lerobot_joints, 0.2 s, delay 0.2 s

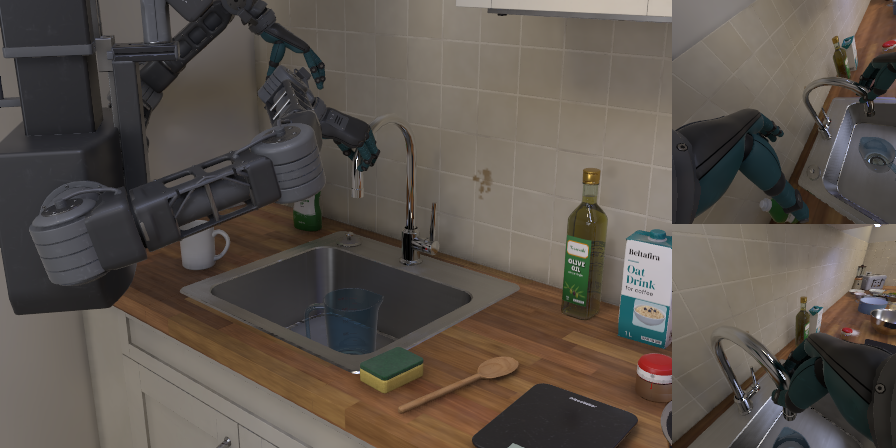R joints 103 -8 -83 82 -127 91 -49, 523 228 1197, 30 49 -82, 85 -52 0, 13, tips 18 33 124, 21 60 125, 3 63 125, -12 57 121. L joints 9 97 34 108 98 -94 22, 413 448 1312, 0 0 -100, -100 0 0, 96, tips 15 12 123, 21 -106 124, 4 -106 125, -13 -107 122. Torso joints 510. Camera 259 -1373 1617, 12 94 -33, 99 -14 -2
{"right_j1.pos": 103.2, "right_j2.pos": -7.8, "right_j3.pos": -83.0, "right_j4.pos": 82.1, "right_j5.pos": -126.8, "right_j6.pos": 90.9, "right_j7.pos": -48.6, "right_grip.pos": 14, "right_thumb_x.pos": 17.6, "right_thumb_y.pos": 32.6, "right_thumb_z.pos": 123.7, "right_index_x.pos": 21.0, "right_index_y.pos": 59.5, "right_index_z.pos": 124.8, "right_middle_x.pos": 3.5, "right_middle_y.pos": 62.7, "right_middle_z.pos": 125.0, "right_ring_x.pos": -12.5, "right_ring_y.pos": 57.0, "right_ring_z.pos": 120.8, "left_j1.pos": 9.0, "left_j2.pos": 97.2, "left_j3.pos": 34.0, "left_j4.pos": 108.4, "left_j5.pos": 97.9, "left_j6.pos": -93.5, "left_j7.pos": 22.3, "left_grip.pos": 100, "left_thumb_x.pos": 15.0, "left_thumb_y.pos": 12.0, "left_thumb_z.pos": 123.1, "left_index_x.pos": 21.1, "left_index_y.pos": -105.6, "left_index_z.pos": 124.2, "left_middle_x.pos": 4.0, "left_middle_y.pos": -106.2, "left_middle_z.pos": 125.3, "left_ring_x.pos": -12.6, "left_ring_y.pos": -106.9, "left_ring_z.pos": 121.5, "t1.pos": 510.0}

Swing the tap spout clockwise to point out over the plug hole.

{"right_j1.pos": 106.5, "right_j2.pos": -10.3, "right_j3.pos": -85.4, "right_j4.pos": 80.8, "right_j5.pos": -123.5, "right_j6.pos": 90.4, "right_j7.pos": -45.5, "right_grip.pos": 14, "right_thumb_x.pos": 17.8, "right_thumb_y.pos": 31.2, "right_thumb_z.pos": 123.8, "right_index_x.pos": 21.2, "right_index_y.pos": 60.6, "right_index_z.pos": 124.9, "right_middle_x.pos": 3.7, "right_middle_y.pos": 63.4, "right_middle_z.pos": 125.1, "right_ring_x.pos": -12.4, "right_ring_y.pos": 58.7, "right_ring_z.pos": 120.8, "left_j1.pos": 9.1, "left_j2.pos": 97.0, "left_j3.pos": 34.0, "left_j4.pos": 108.6, "left_j5.pos": 97.8, "left_j6.pos": -93.6, "left_j7.pos": 22.4, "left_grip.pos": 100, "left_thumb_x.pos": 15.0, "left_thumb_y.pos": 12.0, "left_thumb_z.pos": 123.1, "left_index_x.pos": 21.1, "left_index_y.pos": -105.6, "left_index_z.pos": 124.2, "left_middle_x.pos": 4.0, "left_middle_y.pos": -106.2, "left_middle_z.pos": 125.3, "left_ring_x.pos": -12.6, "left_ring_y.pos": -106.9, "left_ring_z.pos": 121.5, "t1.pos": 510.6}
